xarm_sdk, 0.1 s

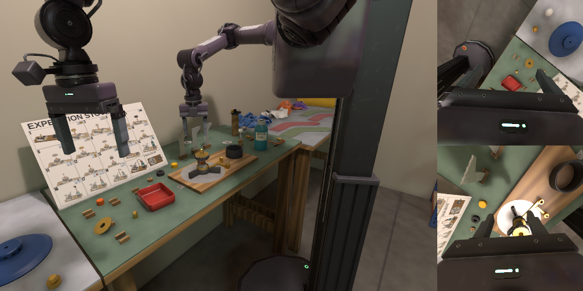R 434 -136 151, 0 0 -100, -97 -23 0, 67. L 468 366 281, 0 0 -100, 100 1 0, 110. Base. Camera 150 704 434, 21 -91 -36, -98 -21 -4
right.set_servo_cartesian([434.4, -136.3, 150.6, -179.8, 0.0, -77.0])
right.set_gripper_position(520)
left.set_servo_cartesian([468.0, 366.1, 281.0, -179.8, 0.0, 90.4])
left.set_gripper_position(850)
base.move(0.0, 0.0, 0.0)

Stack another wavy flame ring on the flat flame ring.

right.set_servo_cartesian([458.0, -180.7, 159.0, -179.9, 0.0, -81.0])
left.set_servo_cartesian([467.6, 367.1, 280.6, -179.8, 0.0, 90.4])
